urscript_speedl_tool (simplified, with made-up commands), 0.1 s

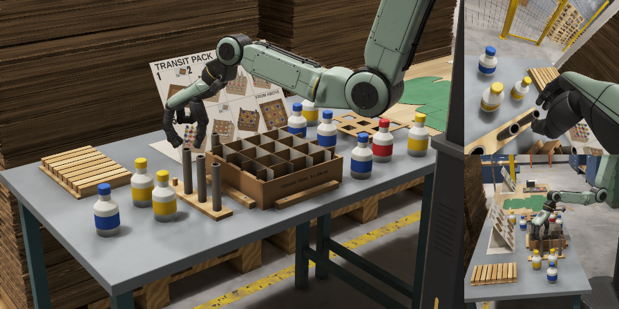R -122 625 1550, 0 100 0, -94 0 34, 32, tips 19 30 148, 31 81 150, 8 81 150, -13 48 80. Base. Camera 780, -1 39 92, 100 2 0

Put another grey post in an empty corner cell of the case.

speedl(in_tool([-0.008, 0.002, 0.062, 0.00, 0.00, 0.00]), a=5)
rq_move(202)
set_thumb([0.000, 0.000, 0.000])
set_index([0.000, -0.020, 0.000])
set_middle([-0.002, -0.020, 0.000])
set_ring([0.000, 0.000, 0.000])
set_base([0.000, 0.000, 0.00])
